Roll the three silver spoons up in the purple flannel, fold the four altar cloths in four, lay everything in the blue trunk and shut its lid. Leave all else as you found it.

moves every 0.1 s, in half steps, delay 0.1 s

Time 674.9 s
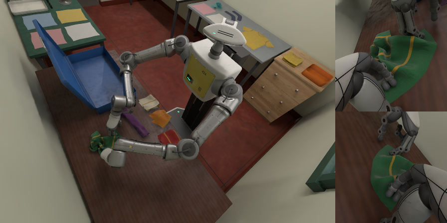C557 R446744359504599509459510409041t514522634i525579635m507580635r489543571e455686466 L448744311508600495585490448042t514478634i525420636m507420636r489457571e551681310

R518502486 L537502478500492497500
R520500488502502501500 L537502478500492497500
R520500488 L536500480498492499500i501501500m500501499
R520502488501502498500i501502501 L536500480498490499500
R520502488 L535500482498490499500
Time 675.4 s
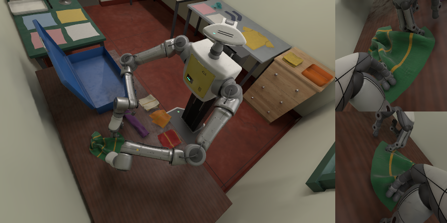C557 R450744356504599510458510410041t514522634i525579635m507580635r489543571e456687463 L456744306509599495588490454042t514478634i526419635m507421635r489457571e561683303

R521502486 L535500479498492499500i500502500
R521504486 L533500480501492498500
R520504485500502500500i500503500 L533500480501492498500
R518504486 L535500482498492499500
R521504486i500504500 L535502482498492499500
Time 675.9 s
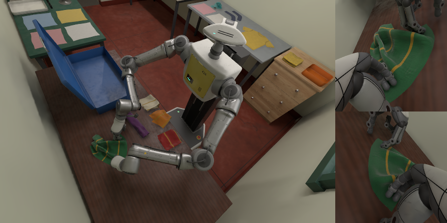C557 R454744352505599509457510410041t514522634i525578635m507580635r489543571e457688459 L465744301510599496592489462041t514478634i526421635m507421635r489457571e570683298

R522502485 L535502482500492500500
R522504485503502500500 L533502480500492500500
R521504483i501503501 L533502480498492499500i499500500
R522504485 L535500482500492497500
R522504485 L535502482501492498500
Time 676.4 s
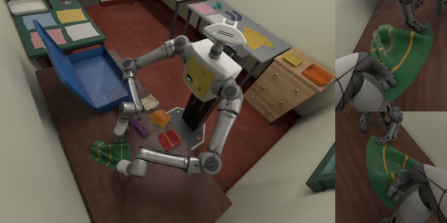C557 R459744348505599510456511411041t514522634i525579635m507580635r489543571e459690454 L473744296510599496594489468041t514478634i526420635m507421635r489457571e579684295

R522504485 L533502480500492500500
R522504485500502500500 L533500480498492499500
R521504483 L535500482498492499500
R524504483 L534500483500492500500
R525504481 L534500483501492498500
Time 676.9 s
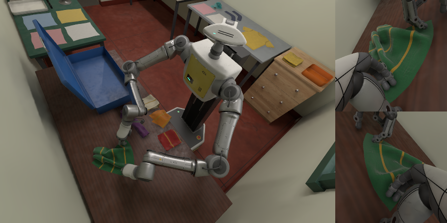C557 R464744343505599509455510411042t514522634i525579636m507580635r489543571e461691449 L481744291510599497596489475041t514478634i525420635m507421635r489457571e588684292

R525504481 L532500482501492498500
R525504481i501503500 L532500482498492499500
R524504483503502500500 L534500483498492499500
R524504483 L534500483498492499500i501501501m500499501
R523504480 L534502483500492500500
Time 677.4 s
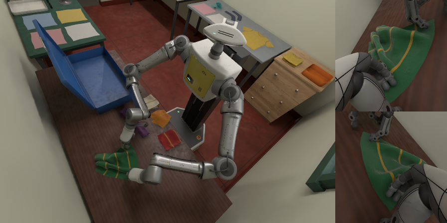C557 R470744338505599510454511412042t514522634i526580635m507580635r489543571e464692443 L490744286511599497598489483041t514478634i525420635m507421635r489457571e597683290

R525504479500500500500 L534502483500494500500
R526504480 L534502483501494498500
R525504481m500499500 L534502483500492497500
R525504479 L534500483498492499500i499500499
R525504479501502498500 L534500483498492499500
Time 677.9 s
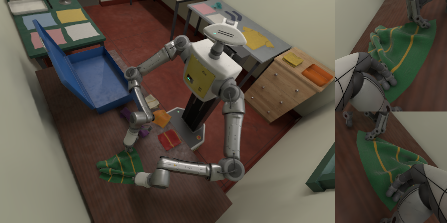C557 R476744332505599509454510412041t514522634i526580635m507579635r489543571e467693437 L498744282511599499599489489042t514478634i526421636m507420636r489457571e605682289

R527504478i501503501m500501500 L532500482500492500500
R526502480 L532498482500492500500
R527502478 L534498483498492499500
R521504483 L526500490
L514500496500498500500
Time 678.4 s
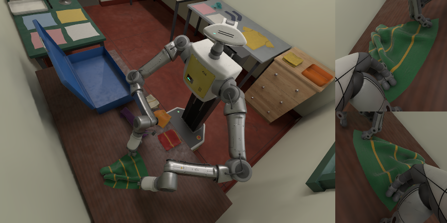C557 R483744326505599509453511412041t514522634i526580635m507580635r489543571e471693430 L507744276511599499599489496042t514478634i525421635m507420636r489457571e613680288

Ri500503501
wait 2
Lm500501499
R500504503
L499502502
L500504503i501500500m500499500
R500502503
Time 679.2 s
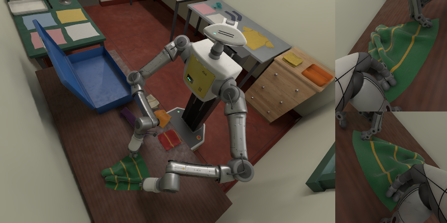C557 R483744325505599509453511412041t514522634i526580636m507580635r489543571e471693430 L507744276510599499599490497041t514478634i526421635m507421635r489457571e613680288

L502504501m500499501
R499504502i500503500 Li500498501
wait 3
R507504495 L508504496500498497500
R516504482502502501500i501504500 L522504485500496497500i500497501
R527504473 L534504476500492497500
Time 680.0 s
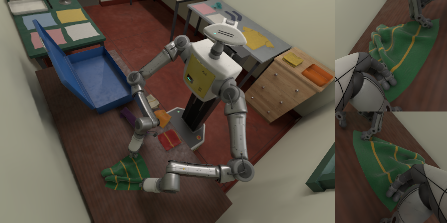C557 R485744324505599509453511412041t514522634i525579635m507580635r489543571e473693428 L509744275510599499599490498042t514478634i526420636m507420636r489457571e615680288

R531504471 L541502474500490497500
R532502472500502500500 L541502477500490497500i499500500
R530502475 L539502480500492497500i499501499
R530504478500502500500 L538500481498492499500
R532502479i501502501m500500501 L539500483498490499500i500502499
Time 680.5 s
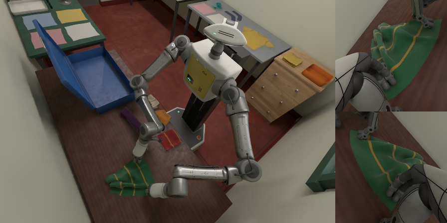C557 R492744316505599509451510413042t514522634i526581635m507580635r489543571e479693421 L519744268511599500599489506042t514478634i525419635m507420636r489457571e623677288

R533502480503502500500 L538498484500490500500
R535502482 L537498486501490498500i500501500
R532502485500502500500i500501501 L537500488501490498500
R531502486500502500500m500501500 L537502491500490500500
R533502488500502500500 L536504493498490499500
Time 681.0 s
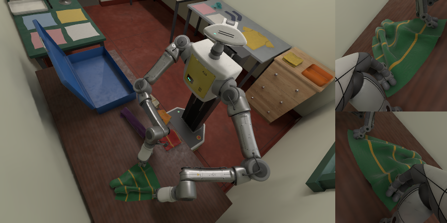C557 R500744311505599509450510414042t514522634i526580636m507579636r489543571e485693415 L528744265511599502598489515042t514478634i525420635m507420635r489457571e631674289

R533502488500502500500 L536502493498490499500
R530502491500502500500 L537502496500490500500
R529502492501502498500 L534502499501490498500
R529502495501504498500i500501500 L534500499501488498500
R529502495 L533500503500488497500
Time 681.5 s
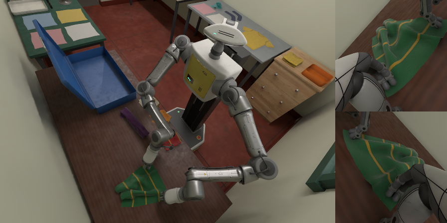C557 R508744308506599509448510415042t514522634i526580636m507580636r489543571e490694410 L537744263511599503596489524042t514478634i525420635m507420635r489457571e639671290

R528502497502502501500 L535500504498488499500
R530502498502502501500i501500500 L533500506500490500500i501500501
R532500502500502500500 L533500506500488500500
R532500505501504498500 L534500509501488498500
R533502506 L537502511501488498500i500501500
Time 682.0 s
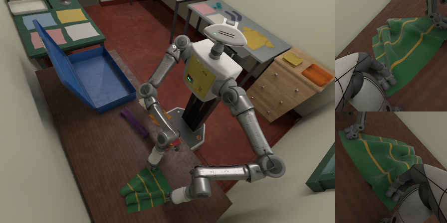C557 R515744307505599509446511417042t514522634i526580636m507580636r489543571e494695408 L545744264510599503593489534042t514478634i526419636m507420636r489457571e647668292

R535500507500502500500 L539502513501488498500
R535500510500502500500 L537500514498488499500i499502499
R535500510500504500500 L536500516498488499500
R536500513 L538500517500486500500
R539500515500504500500i500500499 L539498518501486498500
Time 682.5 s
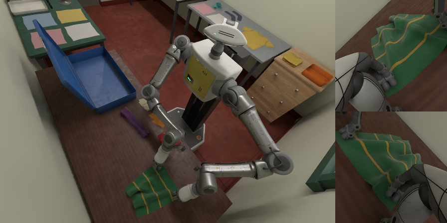C557 R524744309506599509443510418042t514522634i526580636m507580636r489543571e498697407 L555744267510599504589489544041t514478634i525422635m507420635r489457571e655663295

R538500517 L538498523501488498500i500499500
R536498518501504498500 L537500524500488500500
R528498517 L528502519500490500500
R515498510i500500501 L515500510
L505500504
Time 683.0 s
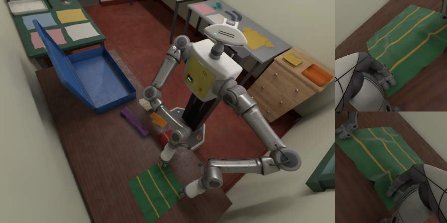C557 R532744313506599509441511420042t514522634i526580635m507580636r489543571e500700407 L563744271510599505584489552041t514478634i525421635m507420635r489457571e661660298

hold
hold
Ri499500500
R502494501 L500496503i500499501
R500488500e493482492 L499486502
R498484499499498502500e486472489 L496482499499502502500
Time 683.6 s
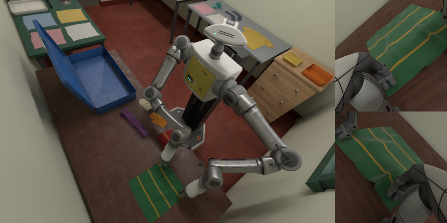C557 R532743312506599509441511420042t514522634i525580636m507580636r489543571e500699407 L563743271510599506584489552042t514478634i526420636m507420636r489457571e661659298

R497486498e486472489 L491484498498506503500
R495490493496496502500e489476491 L488488499498510503500
R493492489495494503500e489476491 L484492495498514503500
R493494489e492480494 L484494495499512504500
hold
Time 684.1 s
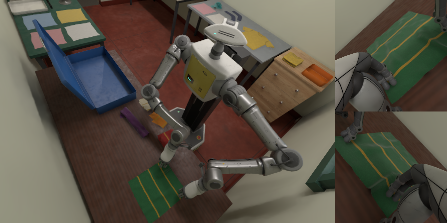C557 R530741310504600507444507417042t514522634i525580636m507580636r489543571e496692405 L559741269507600503589492545042t514478634i526420636m507420636r489457571e659658297

L498496503499502502500
hold
hold
hold
R496498502 L496500502 B499500501
R492498504 L493500502 B498501502
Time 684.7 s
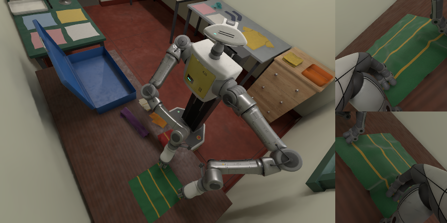C557 R530741309504600507444508417042t514522634i525580636m507580636r489543571e496692405 L558741269507600503589493544042t514478634i526420636m507420636r489457571e659658297

R489498504 L488498503 B497501502
R488498503 L485496503500502500500 B496502503
R482498504499502502500 L480496502 B494502504
R479498504 L477496500500502500500 B493502505
R476498504500502500500 L473498499 B493502505
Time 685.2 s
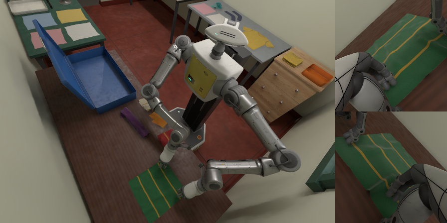C557 R530741309503600506444507417042t514522634i525580636m507580636r489543571e497692405 L558741269507600503589492544042t514478634i525420636m507420636r489457571e661662297

R471498505 L469498501500502500500 B492503506
R466498504500504500500 L463498502500504500500 B491503507
R466498504 L462496500 B489503508
R463498504500504500500 L460496502499502502500 B489504509
R461498505498504499500 L456496504499504502500 B488504509
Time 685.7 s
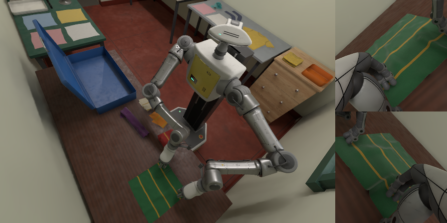C557 R530741309503600507445507417042t514522634i525580636m507580636r489543571e499692407 L558741269507600504589492544042t514478634i525420636m507420636r489457571e662669298

R459498503498504499500 L452498500 B487504509
R453498504500504500500 L450498499498504499500 B486504510
R452496506499504502500e481490508 L448496502498504499500 B486505511
R452496506499504502500e480488510 L446496501500504500500 B486505511
R449498506500504500500 L443498501499504502500 B485505511
